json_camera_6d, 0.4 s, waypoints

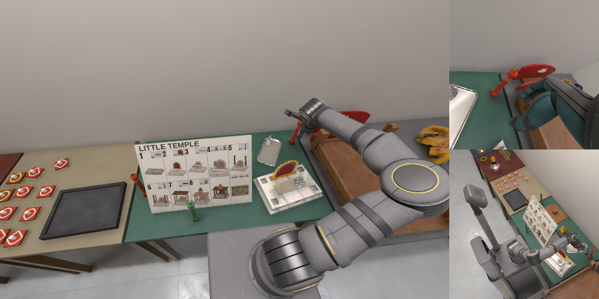R 336 -64 765, -7 62 79, 76 -48 44, 40, tips 13 13 104, 18 66 106, 4 65 105. Base. Camera 712, 0 -63 -78
{"arm": {"position": [0.336, -0.064, 0.765], "rotation": [-0.651, -0.623, 0.433, 0.756, -0.483, 0.442], "gripper": 0.040, "thumb": [0.013, 0.013, 0.104], "index": [0.018, 0.066, 0.106], "middle": [0.004, 0.065, 0.105]}, "base": [0.000, 0.000, 0.000]}

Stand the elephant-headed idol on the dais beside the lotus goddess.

{"arm": {"position": [0.297, -0.080, 0.807], "rotation": [-0.216, -0.853, 0.476, 0.973, -0.149, 0.175], "gripper": 0.040, "thumb": [0.013, 0.013, 0.104], "index": [0.018, 0.066, 0.106], "middle": [0.004, 0.065, 0.105]}, "base": [0.000, 0.000, 0.000]}
